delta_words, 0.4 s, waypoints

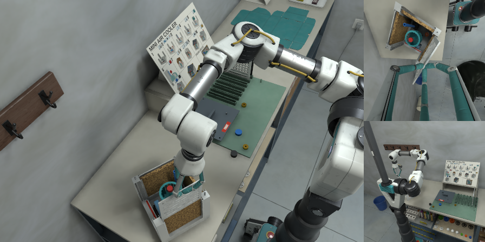R -61 857 413, -21 98 -5, 48 5 -88, 3, tips 0 -8 200, 7 4 199, -7 4 200. Base. Camera 1217, -5 78 63, 100 7 0

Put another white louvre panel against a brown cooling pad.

R right 6 down 8 away 3 close 3t500509497i499494499m502494498 B500500500
